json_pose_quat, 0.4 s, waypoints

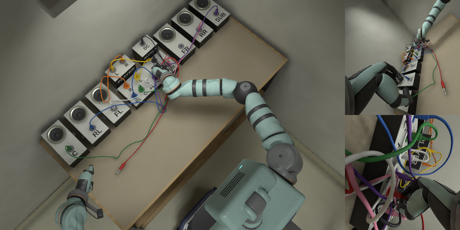R 746 -300 76, 37 -76 -53, 90 43 2, 0, tips 13 36 89, 16 42 91, 5 38 52. L 553 253 232, 17 -20 -97, -64 73 -26, 12, tips 14 -22 90, 14 -57 91, 5 -37 62. Base. Camera 214 192 1421, 23 -24 -94, -73 -69 0
{"right": {"position": [0.746, -0.300, 0.076], "rotation": [0.413, 0.471, 0.738, -0.251], "gripper": 0.000, "thumb": [0.013, 0.036, 0.089], "index": [0.016, 0.042, 0.091], "middle": [0.005, 0.038, 0.052]}, "left": {"position": [0.553, 0.253, 0.232], "rotation": [0.045, -0.348, 0.928, -0.124], "gripper": 0.012, "thumb": [0.014, -0.022, 0.090], "index": [0.014, -0.057, 0.091], "middle": [0.005, -0.037, 0.062]}, "base": [0.000, 0.000, 0.000]}

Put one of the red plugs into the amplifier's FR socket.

{"right": {"position": [0.747, -0.301, 0.075], "rotation": [0.414, 0.468, 0.738, -0.256], "gripper": 0.014, "thumb": [0.014, 0.019, 0.091], "index": [0.014, 0.059, 0.092], "middle": [0.005, 0.036, 0.060]}, "left": {"position": [0.554, 0.254, 0.232], "rotation": [0.044, -0.348, 0.928, -0.123]}}
